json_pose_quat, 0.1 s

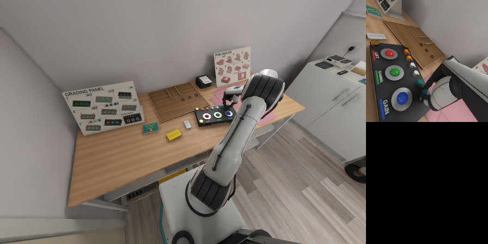R 521 -476 63, 0 1 -100, 91 41 0, 4, tips 22 48 176, 22 84 178, 9 63 91, -14 60 82, -31 59 74. Base. Camera 11 124 732, 58 -25 -78, -40 -92 0
{"arm": {"position": [0.521, -0.476, 0.063], "rotation": [0.002, -0.545, -0.838, -0.004], "gripper": 0.004, "thumb": [0.022, 0.048, 0.176], "index": [0.022, 0.084, 0.178], "middle": [0.009, 0.063, 0.091], "ring": [-0.014, 0.060, 0.082], "little": [-0.031, 0.059, 0.074]}, "base": [0.000, 0.000, 0.000]}

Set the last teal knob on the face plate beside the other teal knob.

{"arm": {"gripper": 0.006, "thumb": [0.022, 0.046, 0.176], "index": [0.023, 0.085, 0.178], "ring": [-0.015, 0.060, 0.082], "little": [-0.030, 0.058, 0.075]}}
